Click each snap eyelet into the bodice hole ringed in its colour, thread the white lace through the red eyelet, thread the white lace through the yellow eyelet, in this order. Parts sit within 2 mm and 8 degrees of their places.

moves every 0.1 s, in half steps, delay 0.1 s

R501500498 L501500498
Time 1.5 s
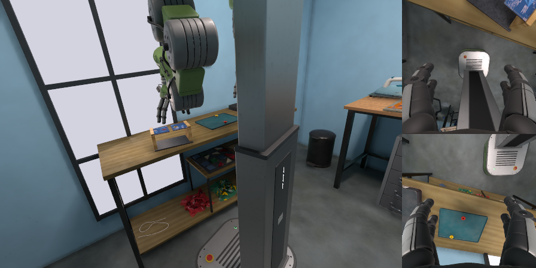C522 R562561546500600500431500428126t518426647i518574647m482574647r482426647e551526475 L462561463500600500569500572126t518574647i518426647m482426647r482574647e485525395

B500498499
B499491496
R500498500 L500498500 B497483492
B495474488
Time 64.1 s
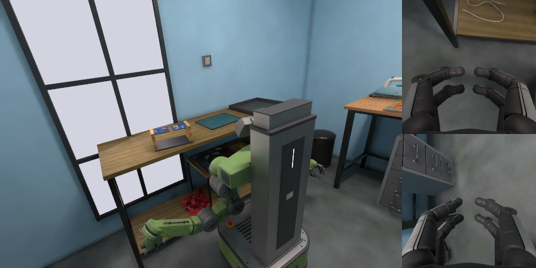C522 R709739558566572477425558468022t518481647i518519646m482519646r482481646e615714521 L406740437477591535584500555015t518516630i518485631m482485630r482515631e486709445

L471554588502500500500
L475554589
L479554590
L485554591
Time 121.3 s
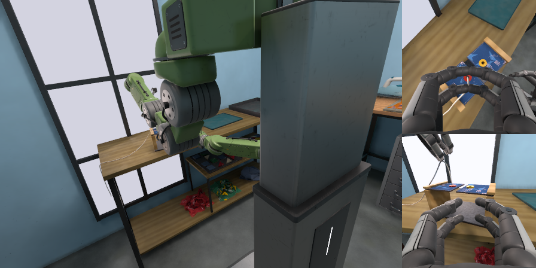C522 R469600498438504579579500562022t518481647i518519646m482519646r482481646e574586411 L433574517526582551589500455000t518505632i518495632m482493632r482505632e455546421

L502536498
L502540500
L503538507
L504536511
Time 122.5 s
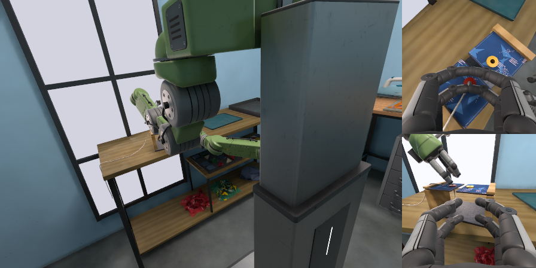C522 R469600498438504579579500562022t518481647i518519646m482519646r482481646e575587411 L434591521526582551589500455000t518505632i518495632m482493632r482505632e456551423

hold
L503498496
L503498495
hold
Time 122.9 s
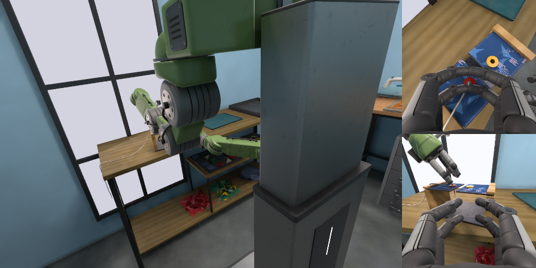C522 R469600498438504579579500562022t518481647i518519646m482519646r482481646e575587411 L434591521526582551589500455000t518505632i518495632m482493632r482505632e456551422

hold
hold
hold
hold
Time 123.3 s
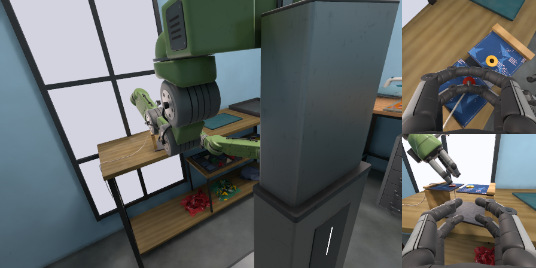C522 R469600498438504579579500562022t518481647i518519646m482519646r482481646e575587411 L435591521526582551589500455000t518505632i518495632m482493632r482505632e456551422

hold
hold
hold
hold
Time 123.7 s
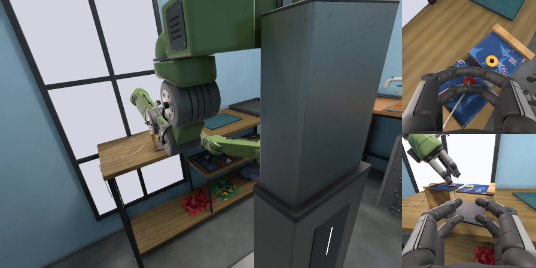C522 R469600498438504579579500562022t518481647i518519646m482519646r482481646e575587411 L435591521526582551589500455000t518505632i518495632m482493632r482505632e456551422

hold
hold
hold
hold
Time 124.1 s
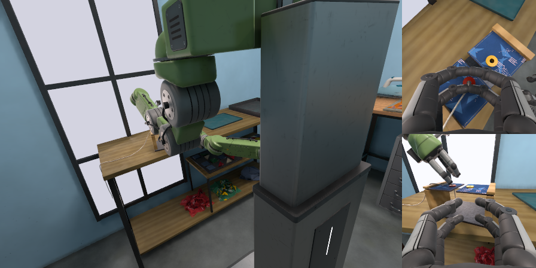C522 R469600498438504579579500562022t518481647i518519646m482519646r482481646e575587411 L435591521526582551589500455000t518505632i518495632m482493632r482505632e456551422

hold
hold
hold
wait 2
R489502502
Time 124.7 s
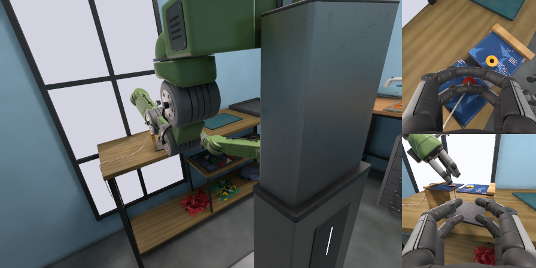C522 R469600498438504579579500562022t518481647i518519646m482519646r482481646e575587411 L435591521526582551589500455000t518505632i518495632m482493632r482505632e456551422

R474506505496500497500 Le500506502
R458510507495500495500
R449514512493500494500 L500498498
R444516513493500494500
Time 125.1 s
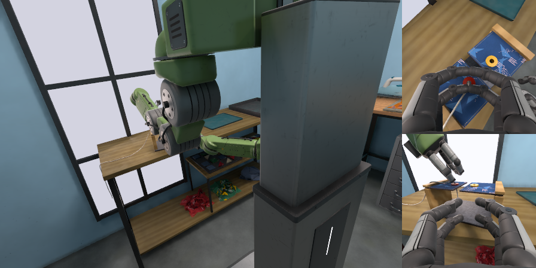C522 R461603500439508579579500562022t518481647i518519646m482519646r482481646e567585415 L434591521526582551589500455000t518505632i518495632m482493632r482505632e456552422

R442514512493500494500
R444516513491500494500
R449514512491498494500
R460512508493498494500
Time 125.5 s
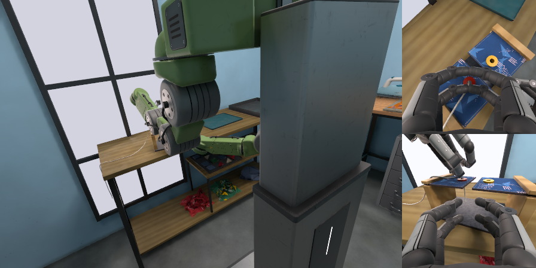C522 R449606504439515578579500562022t518481647i518519646m482519646r482481646e555582421 L434591521526582551589500455000t518505632i518495632m482493632r482505632e456552422

R472506504
R485502501
R498500500498500500500
hold
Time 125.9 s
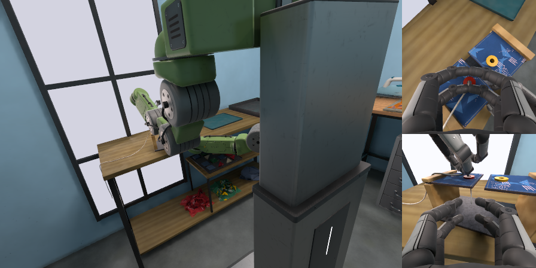C522 R444608504439517577579500562022t518481647i518519646m482519646r482481646e551581422 L434591521526582551589500455000t518505632i518495632m482493632r482505632e456552422

hold
hold
hold
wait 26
R494498509
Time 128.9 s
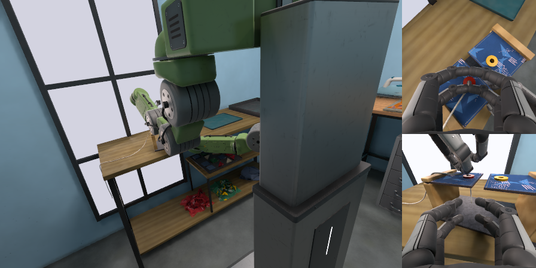C522 R445608504439518577579500562022t518481647i518519646m482519646r482481646e551581422 L434591521526582551589500455000t518505632i518495632m482493632r482505632e456552422

R487498522
R481498533
R478500536
R478498534
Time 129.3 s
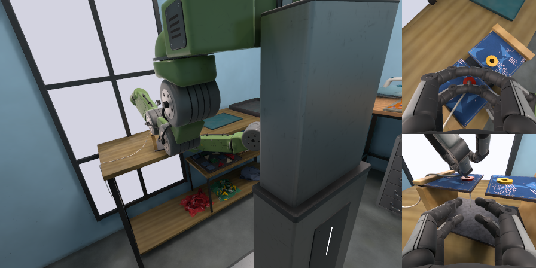C522 R441608510439518577579500562022t518481647i518519646m482519646r482481646e547580425 L434591521526582551589500455000t518505632i518495632m482493632r482505632e456552422

R482498529
R485496523
R486498519
R487496516
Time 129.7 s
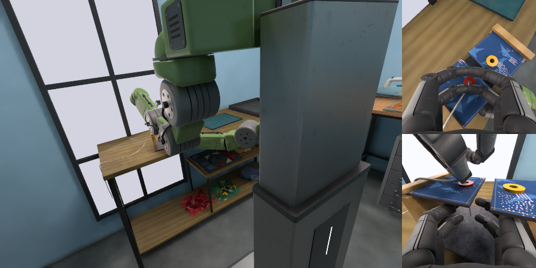C522 R436608517439518577579500562022t518481647i518519646m482519646r482481646e540579431 L434591521526582551589500455000t518505632i518495632m482493632r482505632e456552422

R489498514
R496500509
R502498502
hold
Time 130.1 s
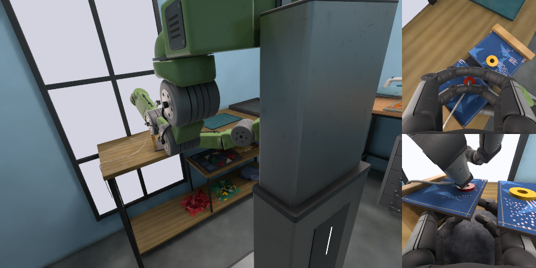C522 R434608519439518577579500562022t518481647i518519646m482519646r482481646e538578432 L434591521526582551589499455000t518505632i518495632m482493632r482505632e456552422

hold
hold
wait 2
Rt500502500i500499500m500499500r500501500
Rt500506500i500495500m500495500r500505500
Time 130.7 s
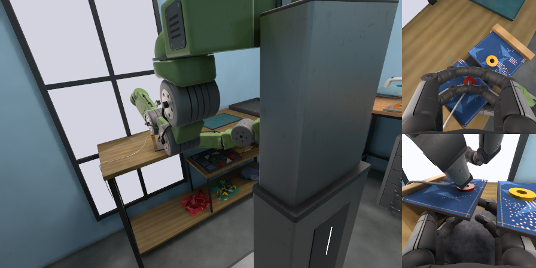C522 R434608519439518577579500562022t518481647i518519646m482519646r482481646e538578432 L434591521526582551589499455000t518505632i518495632m482493632r482505632e456552422

hold
Rt500506500i500495500m500495500r500505500
Rt500506500i500495500m500495500r500505500
Rt500506500i500495500m500495500r500505500
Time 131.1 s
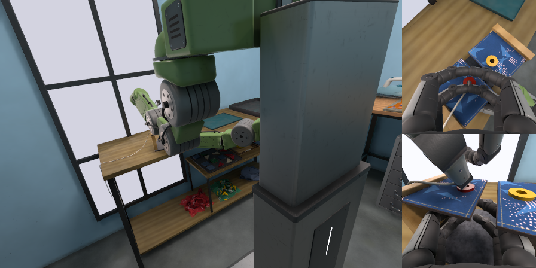C522 R434608519439518577579500562008t518489647i518513647m482513647r482487647e538578432 L434591521526582551589500455000t518505632i518495632m482493632r482505632e456552422

Rt500506500i500495500m500495500r500505500
Rt500505500i500495500m500495500r500505500
Rt500506500i500495500m500495500r500505500
Rt500506500i500494500m500495500r500505500
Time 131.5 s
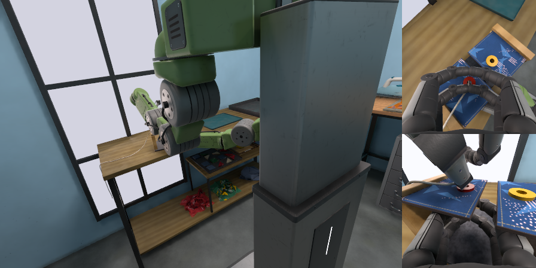C522 R434608519439518577579500562000t518494647i518510647m482508647r482492647e538578432 L434591521526582551589499455000t518505632i518495632m482493632r482505632e456552422

Ri500493499m500494500r500506500
Rt500504498i500496498m500493499r500507499
Rt500506497i500493497m500495498r500505498
Rt500511494i500485493m500487493r500513493
Rt500516492i500478489m500480489r500520489
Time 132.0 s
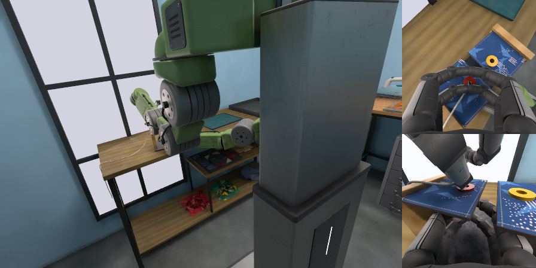C522 R434608519439518577579500562000t518498647i518508647m482505647r482495647e538578432 L434591521526582551589500455000t518505632i518495632m482493632r482505632e456552422

Rt500517491i500475487m500478487r500522487
Ri500476488m500479488
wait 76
Lt500492494m500512492r500488492
Lt500497496i500507494m500507494r500494494
Lt500505498i500497497m500497497r500503497
Lt500510500i500490499m500492499r500509499
Li500490500m500491500r500510500
Lt500505500
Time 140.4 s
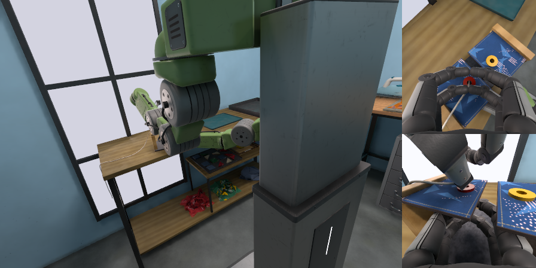C522 R434608519439518577579500562000t519498647i518508648m482505647r482495647e538578432 L434591521526582551589499455007t518512631i518489630m482489630r482510630e456552422

Lr500503500
Lm500499500
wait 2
R503498496 L502496498
R512498490 L502486498
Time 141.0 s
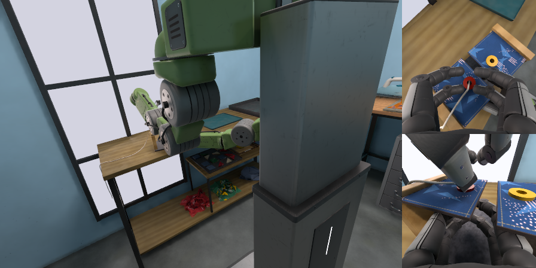C522 R435608519439518577579500562000t519498647i518508648m482505647r482495647e538578432 L434591521526582551589499455015t518515630i518485630m482484630r482515630e456552422

R525498481 L505474497
R534498472 L508470493500494502500
R537498469 L512472490498486502500
R537498469 L517484487498476500500
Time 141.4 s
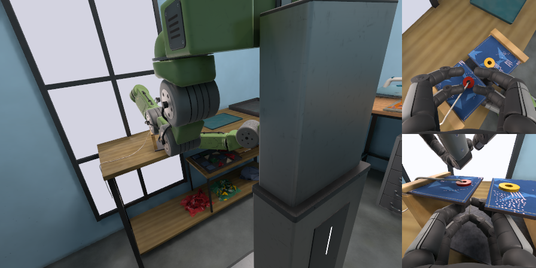C522 R441608514439518577579500562000t519498647i518508648m482505647r482495647e545579428 L435586520523582552591500459015t518515630i518485630m482484630r482515630e457551421

R537496469 L522494484498470500500
R540494467502500500500 L522500482498466500500
R540492465504500503500 L525500481496464499500
R540488464505500505500e523510486 L525500481496462501500e534528483
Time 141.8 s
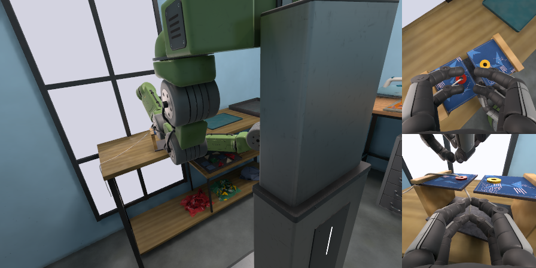C522 R448607508439517577578500562000t519498647i518508648m482505647r482495647e551580423 L439585517512583555598499480015t518515630i518484631m482484630r482515630e463556417

R543482462507500506500e547516471 L524500483496462501500e520516494
R543480462509500506500e528516483 L522502482496464499500e532518484
R543480462509500506500e549520471 L525502481498464500500e516508493
R541478460509500506500 L525500481498464502500
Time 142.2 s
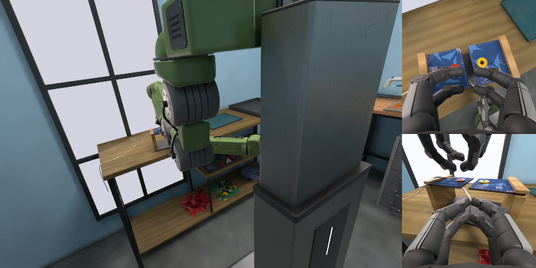C522 R458603499438510578578500562000t519498647i518508648m482505647r482495647e565583416 L444585513495585553599498511015t518515630i518484630m482484630r482515630e472561412

R541482462507500506500 L525502481496462501500
R533482468507500506500 L524498483496462499500
R525488477505500505500 L522500482496464499500
R515494487 L520502484498468502500
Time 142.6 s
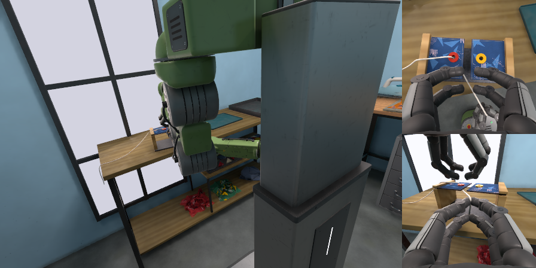C522 R465599492438504578578500562000t519498647i518508648m482505647r482495647e573585411 L448586509481586548592499539015t518515630i518484631m482484630r482515630e478562410

R505498495 L517502485498472502500
R500498498502502500500 L515500489498478500500
L510500492498484500500
hold
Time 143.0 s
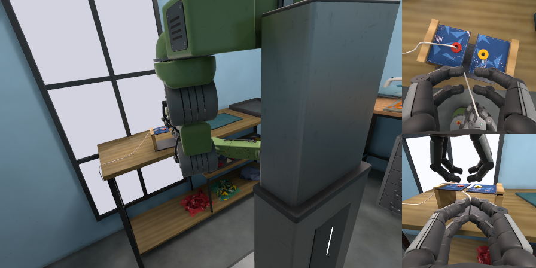C522 R466599491438504579579500562000t519498647i518508648m482505647r482495647e574586411 L451586507473586542584500554015t518515630i518484630m482484630r482515630e481562410

hold
hold
hold
hold
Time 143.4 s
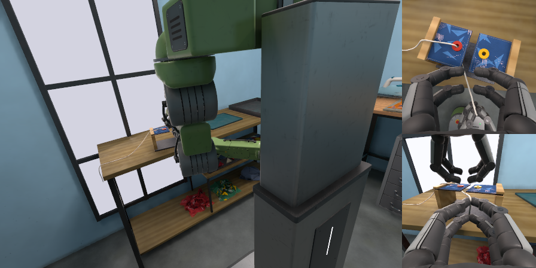C522 R466599491438504579579500562000t519498647i518508648m482505647r482495647e574586411 L451586506473587542584500555015t518515630i518484630m482484630r482515630e481562410

hold
hold
L503508496
L506520493
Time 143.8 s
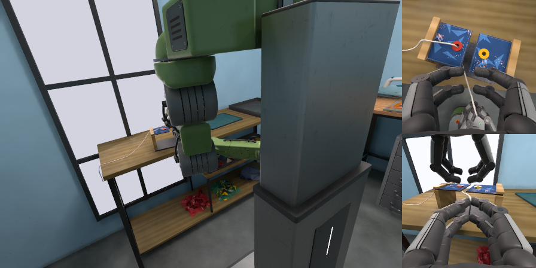C522 R466599491438504579579500562000t519498647i518508648m482505647r482495647e574586411 L451587506473587542584500555015t518515630i518484630m482484630r482515630e481561410

L506526493
L505526495
L505524497
L503520496
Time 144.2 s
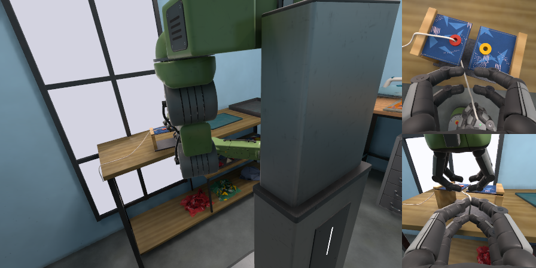C522 R466599491438504579579500562000t519498647i518508648m482505647r482495647e574586411 L452593505473587542584500555015t518515630i518484630m482484630r482515630e482565408

L500510498
hold
hold
hold
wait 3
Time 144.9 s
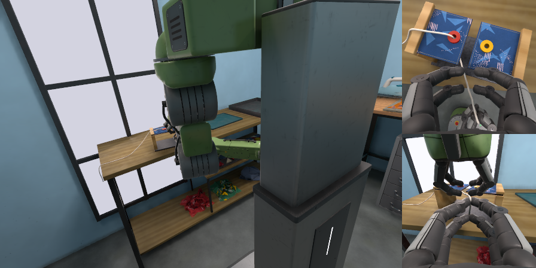C522 R466599491438504579579500562000t519498647i518508648m482505647r482495647e574586411 L452594505473587542584500554015t518515630i518484630m482484630r482515630e482566407

Lt500495500i500505500m500505500r500495500
hold
Lt500496500i500505500m500505500r500495500
Lt500497500i500505500m500505500r500495500
Lt500497500i500505500m500505500r500495500
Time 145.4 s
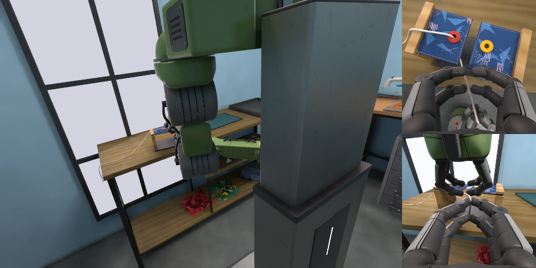C522 R466599491438504579579500562000t519498647i518508648m482505647r482495647e574586411 L452594505473587542584500554005t518510630i518489631m482489631r482510630e482566407

Lt500497500i500505500m500505500r500495500
Lt500496500i500505500m500505500r500495500
Lt500496500i500505500m500506499r500494499
L500500498t500496500i500506500m500507499r500494499
Lt500495500i500506499m500502499r500498499
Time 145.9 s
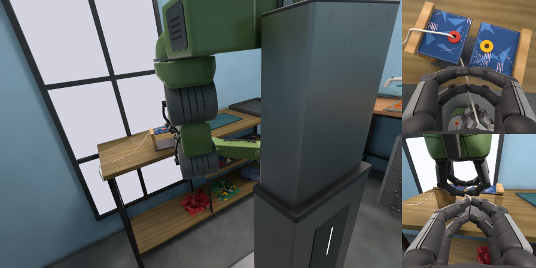C522 R466599491438504579579500562000t518498647i518508648m482505647r482495647e574586411 L452595505473587542584500554000t518507632i518494633m482493633r482507633e482566407

Lt500494499m500502498r500498498
Lt500498498i500505497m500505497r500496497
Lt500496495i500509494m500509495r500492495
Lt500493494i500512491m500512493r500488493
Lt500491493i500515490m500515491r500485491
Lt500491494i500514491
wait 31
Rt500515492i500476488r500521489
Rt500507495i500485492m500488493r500512493
Rt500492498i500500497m500504498r500497498
Rt500484500i500510499m500513500r500487500
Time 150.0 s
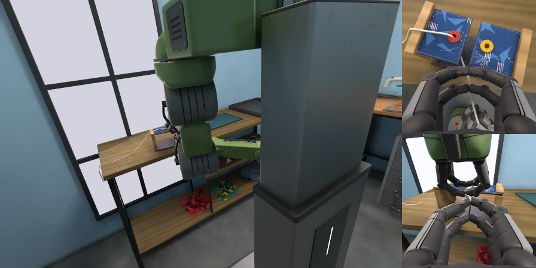C522 R466599491438504579579500562000t518497647i518508647m482506647r482495647e574586411 L452595505473587542584500554000t518506631i518495632m482494632r482507632e482566407

Rt500484500i500513500m500514500r500485500
Rm500511501r500488501
Rt500497500m500505500r500495500
Ri500501500m500501500r500499500
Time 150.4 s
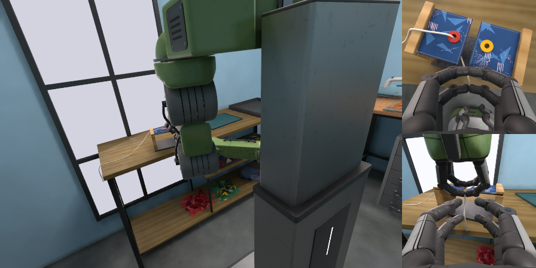C522 R466599491438504579579500562023t518480646i518519646m482519646r482480646e574586411 L452595505473587542584500554000t518506631i518495632m482494632r482507632e482566407

hold
hold
hold
hold
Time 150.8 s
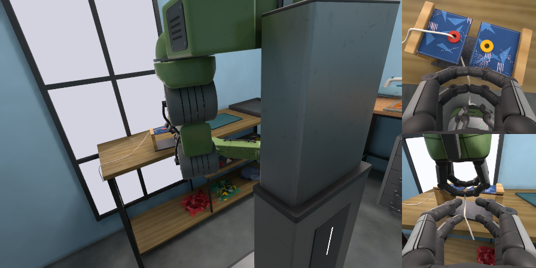C522 R466599491438504579579500562023t518481646i518519646m482519646r482480646e574586411 L452595505473587542584500554000t518506631i518495632m482494632r482507632e482566407

hold
hold
hold
hold
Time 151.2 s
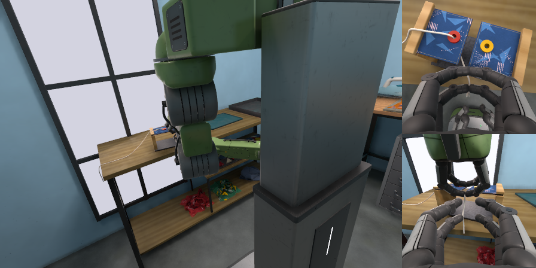C522 R466599491438504579579500562023t518481646i518519646m482519646r482480646e574586411 L452595505473587542584500554000t518506631i518495632m482494632r482507632e482566407

hold
L500484502
L499468506502500500500
L498452510504500503500
